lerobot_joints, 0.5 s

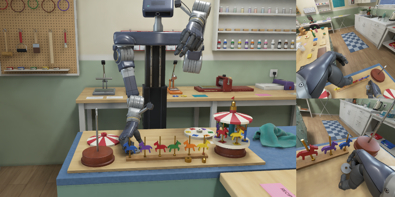R joints -26 27 27 76 -23 -59 55, 630 -165 9, 29 31 -90, 71 -71 -2, 28, tips 16 17 107, 16 76 107, 6 44 74, -10 40 66, -21 39 59. L joints -15 89 6 51 9 -96 27, 667 -5 434, 0 -50 -87, -100 0 0, 47, tips 15 -16 125, 24 -78 125, 7 -78 125, -10 -41 66, -21 -39 60. Torso joints 632. Base. Camera 1675 -220 470, -97 10 -21, 10 100 1
{"right_j1.pos": -26.0, "right_j2.pos": 27.4, "right_j3.pos": 27.5, "right_j4.pos": 76.3, "right_j5.pos": -23.5, "right_j6.pos": -59.1, "right_j7.pos": 54.7, "right_grip.pos": 29, "right_thumb_x.pos": 16.4, "right_thumb_y.pos": 17.1, "right_thumb_z.pos": 106.7, "right_index_x.pos": 16.2, "right_index_y.pos": 76.1, "right_index_z.pos": 107.2, "right_middle_x.pos": 6.3, "right_middle_y.pos": 43.6, "right_middle_z.pos": 74.0, "right_ring_x.pos": -9.7, "right_ring_y.pos": 40.1, "right_ring_z.pos": 65.8, "right_little_x.pos": -21.4, "right_little_y.pos": 39.0, "right_little_z.pos": 59.5, "left_j1.pos": -15.0, "left_j2.pos": 88.9, "left_j3.pos": 6.4, "left_j4.pos": 51.0, "left_j5.pos": 8.6, "left_j6.pos": -95.7, "left_j7.pos": 27.1, "left_grip.pos": 49, "left_thumb_x.pos": 15.1, "left_thumb_y.pos": -16.2, "left_thumb_z.pos": 124.6, "left_index_x.pos": 23.6, "left_index_y.pos": -77.9, "left_index_z.pos": 125.5, "left_middle_x.pos": 6.8, "left_middle_y.pos": -78.2, "left_middle_z.pos": 125.4, "left_ring_x.pos": -9.5, "left_ring_y.pos": -40.7, "left_ring_z.pos": 66.1, "left_little_x.pos": -21.3, "left_little_y.pos": -39.5, "left_little_z.pos": 60.0, "t1.pos": 632.3, "forward.pos": 0.0, "left.pos": 0.0, "turn_left.pos": 0.0}

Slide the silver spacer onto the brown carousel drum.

{"right_j1.pos": -26.0, "right_j2.pos": 27.5, "right_j3.pos": 27.5, "right_j4.pos": 76.0, "right_j5.pos": -23.5, "right_j6.pos": -59.0, "right_j7.pos": 54.8, "right_grip.pos": 21, "right_thumb_x.pos": 16.4, "right_thumb_y.pos": 22.1, "right_thumb_z.pos": 106.7, "right_index_x.pos": 16.2, "right_index_y.pos": 71.3, "right_index_z.pos": 108.2, "right_middle_x.pos": 6.3, "right_middle_y.pos": 43.6, "right_middle_z.pos": 73.8, "right_ring_x.pos": -9.8, "right_ring_y.pos": 40.2, "right_ring_z.pos": 65.8, "right_little_x.pos": -21.2, "right_little_y.pos": 39.0, "right_little_z.pos": 59.5, "left_j1.pos": -15.0, "left_j2.pos": 88.9, "left_j3.pos": 6.4, "left_j4.pos": 50.8, "left_j5.pos": 8.6, "left_j6.pos": -95.6, "left_j7.pos": 27.0, "left_grip.pos": 49, "left_thumb_x.pos": 15.2, "left_thumb_y.pos": -15.9, "left_thumb_z.pos": 124.6, "left_index_x.pos": 23.6, "left_index_y.pos": -77.6, "left_index_z.pos": 125.6, "left_middle_x.pos": 6.8, "left_middle_y.pos": -78.4, "left_middle_z.pos": 125.4, "left_ring_x.pos": -9.9, "left_ring_y.pos": -40.4, "left_ring_z.pos": 65.9, "left_little_x.pos": -21.1, "left_little_y.pos": -39.5, "left_little_z.pos": 60.1, "t1.pos": 632.2, "forward.pos": -0.2, "left.pos": -0.2, "turn_left.pos": 0.0}
